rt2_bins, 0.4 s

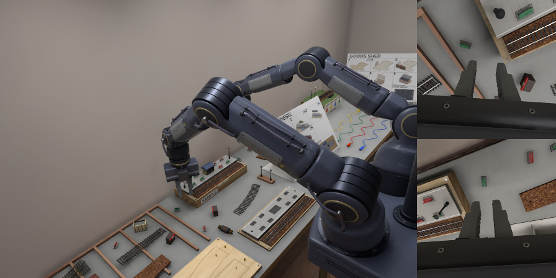R 647 -102 106, 1 9 -100, -20 -98 -9, 16. L 579 273 78, 0 0 -100, -49 -87 0, 26. Base. Camera -146 753 720, 68 -57 -46, -68 -73 -10

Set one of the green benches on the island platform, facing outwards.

0 135 135 92 128 128 124 218 145 148 113 129 128 95 194 128 128 128
